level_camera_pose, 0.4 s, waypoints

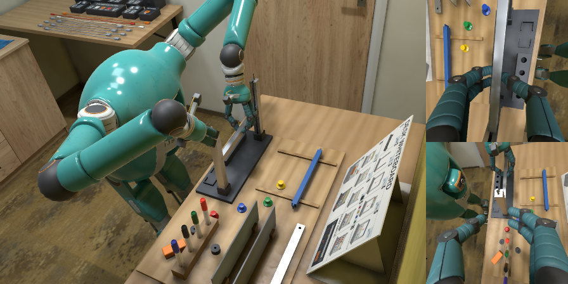R -126 648 782, 12 77 63, 92 16 -37, 37, tips 0 -28 145, 12 27 147, -12 27 147. L -21 815 1002, 2 95 -32, -88 17 44, 10, tips 0 14 145, 12 -13 146, -12 -13 146. Base. Camera 980, -9 65 75, 99 14 0
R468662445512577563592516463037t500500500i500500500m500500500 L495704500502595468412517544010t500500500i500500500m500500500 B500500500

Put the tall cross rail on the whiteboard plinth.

R468662445512577563592516463038i500501500 L495722501504594467412519544000t500475487i500520491m500518492
